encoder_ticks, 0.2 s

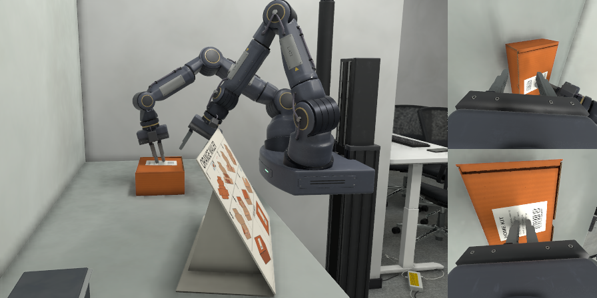R joints -7 61 7 64 -23 75 -67, 550 -106 97, -24 -1 -97, -97 -1 24, 13. L joints -68 45 -41 122 -37 2 -24, 437 2 146, 53 -11 -84, 84 -9 54, 60. Torso joints 541. Base. Camera 489 1400 422, -12 -98 -19, -99 12 1
1968,2737,2123,2782,1783,2899,1285,13,1277,2559,1584,3441,1622,2076,1770,60,541,0,0,2048

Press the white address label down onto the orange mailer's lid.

1964,2718,2124,2797,1785,2903,1288,14,1369,2444,1632,3482,1566,2116,1692,60,540,0,0,2048
